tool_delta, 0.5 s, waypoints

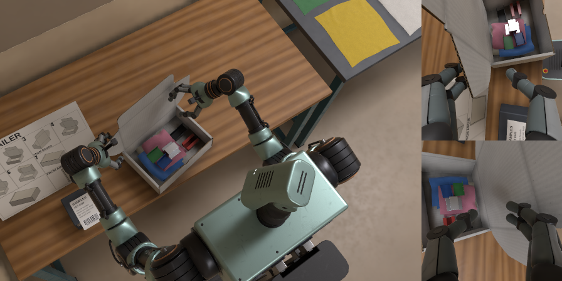R -26 1440 708, -71 71 -3, -50 -47 73, 46, tips 0 -32 145, 12 31 147, -12 32 147. L -235 1460 543, 31 84 45, 55 23 -80, 52, tips 0 33 146, 12 -42 146, -12 -31 147. Base. Camera 2476, 6 93 37, 100 -6 0

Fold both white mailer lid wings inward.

R469505453515501503481t500510500i500491500m500491500 L499491498497501492464t500479494i500519498m500517496 B500500500
